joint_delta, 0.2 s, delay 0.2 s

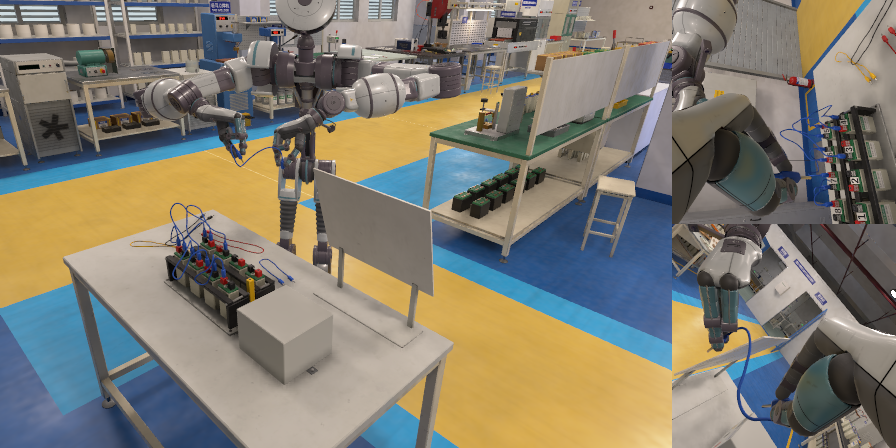R joints 75 52 -61 101 107 -41 -49, 724 -105 477, 41 37 -83, 14 88 46, 0, tips 21 42 154, 24 69 156, 9 56 79. L joints 105 50 -104 118 71 -26 -30, 650 20 424, 67 -14 -73, 13 99 -6, 0, tips 22 -43 152, 25 -70 155, 9 -56 78. Torso joints 570. Base. Camera 2100 315 920, -90 -7 -44, -9 100 3

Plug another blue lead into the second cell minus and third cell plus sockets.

R483494508503503440318500t503513496i502489496m500500501 L527498521519487467569501t502489497i502512496m500500500 B500500500
